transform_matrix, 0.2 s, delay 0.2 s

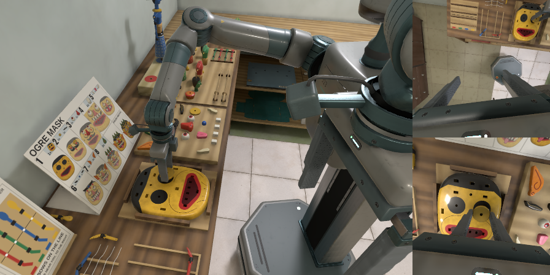R 620 -27 50, -1 -1 -100, -25 -97 1, 51. L 376 435 468, 0 0 -100, 0 -100 0, 128. Base. Camera 564 604 795, -9 -73 -68, -99 11 2
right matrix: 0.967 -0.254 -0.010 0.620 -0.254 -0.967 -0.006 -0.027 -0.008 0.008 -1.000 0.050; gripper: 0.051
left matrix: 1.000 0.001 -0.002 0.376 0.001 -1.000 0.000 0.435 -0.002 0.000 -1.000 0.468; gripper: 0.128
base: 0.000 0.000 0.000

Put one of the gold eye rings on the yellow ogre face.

right matrix: 0.965 -0.262 0.003 0.646 -0.262 -0.965 0.002 0.045 0.003 -0.003 -1.000 0.041; gripper: 0.041
left matrix: 1.000 0.001 -0.001 0.377 0.001 -1.000 -0.001 0.436 -0.001 0.001 -1.000 0.468
